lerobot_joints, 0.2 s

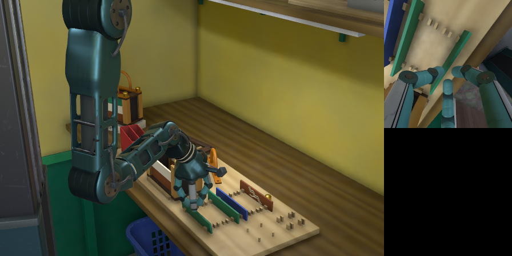R joints -49 -14 111 -24 -59 -145, 301 192 77, 7 3 -100, -94 -33 -7, 16, tips 0 -16 152, 14 8 152, -14 8 153. Torso joints 789. Base. Camera 69 -985 813, 18 90 -39, 98 -19 -1
{"j1.pos": -49.3, "j2.pos": -14.2, "j3.pos": 111.4, "j4.pos": -23.5, "j5.pos": -59.3, "j6.pos": -145.1, "grip.pos": 11, "thumb_x.pos": 0.0, "thumb_y.pos": -16.4, "thumb_z.pos": 152.3, "index_x.pos": 14.0, "index_y.pos": 8.1, "index_z.pos": 152.3, "middle_x.pos": -14.0, "middle_y.pos": 8.1, "middle_z.pos": 152.5, "t1.pos": 789.3, "forward.pos": 0.0, "left.pos": 0.0, "turn_left.pos": 0.0}

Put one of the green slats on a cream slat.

{"j1.pos": -49.1, "j2.pos": -14.0, "j3.pos": 109.6, "j4.pos": -23.8, "j5.pos": -57.9, "j6.pos": -144.6, "grip.pos": 11, "thumb_x.pos": 0.0, "thumb_y.pos": -16.1, "thumb_z.pos": 152.2, "index_x.pos": 14.2, "index_y.pos": 8.3, "index_z.pos": 152.4, "middle_x.pos": -14.6, "middle_y.pos": 7.9, "middle_z.pos": 152.7, "t1.pos": 789.3, "forward.pos": 0.0, "left.pos": 0.0, "turn_left.pos": 0.0}
